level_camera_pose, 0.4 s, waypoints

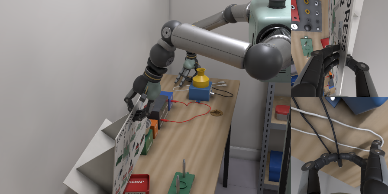R 236 1026 2282, -2 100 1, -87 -1 -49, 2, tips 0 -12 128, 23 88 141, 0 7 130, -23 92 138. L -59 656 1207, -40 91 10, -88 -41 23, 0, tips 0 9 144, 23 -7 146, 0 -7 146, -23 -6 146. Base. Camera 1056, -2 44 90, 100 4 0
R559757820498600501413499451002t500500500i500500500m500500500r500500500 L485664552460591510412459523000t500500500i500500500m500500500r500500500 B500500500

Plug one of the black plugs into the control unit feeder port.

R549737819487598517420500440000t500512493i500503498m500482488r500499500 L485664552460591511412458522000t500475484i500512494m500512495r500512494
